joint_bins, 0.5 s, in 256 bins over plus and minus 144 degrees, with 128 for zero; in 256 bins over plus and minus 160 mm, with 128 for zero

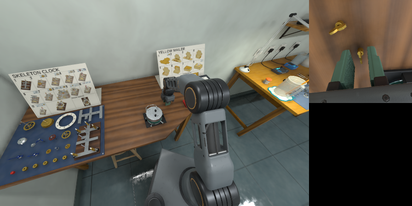R joints -29 38 92 0 50 -100, 502 243 32, 0 1 -100, -78 -62 0, 24. Torso joints 472. Base. Head 17 52. Camera 12 189 643, 59 18 -79, 29 -96 0

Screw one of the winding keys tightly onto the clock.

128 128 128 128 128 128 0 128 128 128 128 128 128
